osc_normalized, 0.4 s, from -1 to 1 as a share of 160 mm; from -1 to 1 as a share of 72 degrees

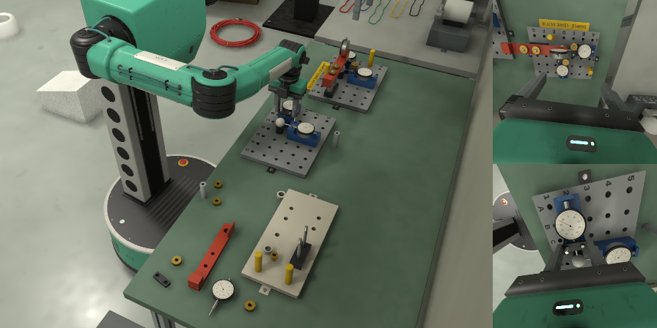R 485 107 77, 0 -1 -100, 99 10 0, 47. L 551 502 272, 0 0 -100, 0 100 0, 110. Base. Camera 1019 -975 1028, -38 60 -71, 85 53 0

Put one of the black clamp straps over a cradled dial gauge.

[-0.002, -0.001, 0.000, 0.002, -0.005, 0.000, -0.10, 0.000, 0.000, 0.000, 0.000, 0.000, 0.000, -1.00, 0.000, 0.000, 0.000]
